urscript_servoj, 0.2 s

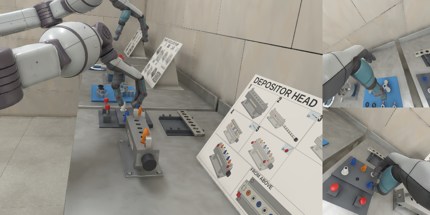R joints -42 102 89 123 64 -81 66, 681 -402 91, 1 0 -100, 94 -33 1, 26, tips 21 35 153, 34 81 154, 9 81 154. L joints 141 12 -74 82 -113 97 -115, 819 -127 298, 0 0 -100, -100 0 0, 119, tips 21 13 152, 30 -130 154, 6 -130 154. Torso joints 278. Camera 207 -1337 399, 53 80 -29, 84 -53 9
servoj([-0.7365, 1.7829, 1.5510, 2.1508, 1.1088, -1.4157, 1.1511]) # right
rq_move(200) # right
set_thumb([0.021, 0.035, 0.153]) # right
set_index([0.034, 0.081, 0.154]) # right
set_middle([0.009, 0.081, 0.154]) # right
servoj([2.4591, 0.2115, -1.2844, 1.4251, -1.9800, 1.7000, -2.0101]) # left
rq_move(0) # left
set_thumb([0.021, 0.013, 0.152]) # left
set_index([0.030, -0.130, 0.154]) # left
set_middle([0.006, -0.130, 0.154]) # left
set_torso([0.278])

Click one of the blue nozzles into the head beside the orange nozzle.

servoj([-0.7461, 1.7806, 1.5360, 2.1545, 1.0921, -1.3987, 1.1616]) # right
rq_move(204) # right
set_thumb([0.021, 0.036, 0.153]) # right
set_index([0.034, 0.080, 0.154]) # right
set_middle([0.009, 0.080, 0.154]) # right
